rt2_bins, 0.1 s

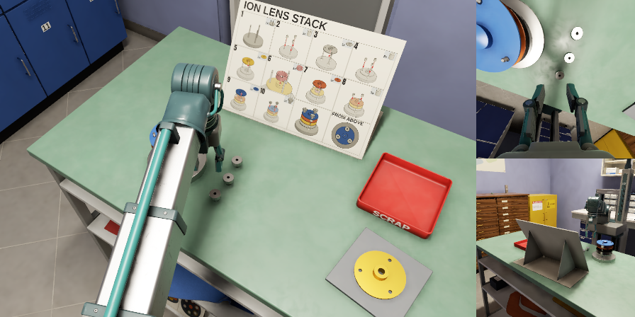R 688 258 126, 0 0 -100, 47 -88 0, 40. Camera 273 -124 845, 50 36 -78, 55 -83 -3

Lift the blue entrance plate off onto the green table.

0 132 143 138 128 128 118 150
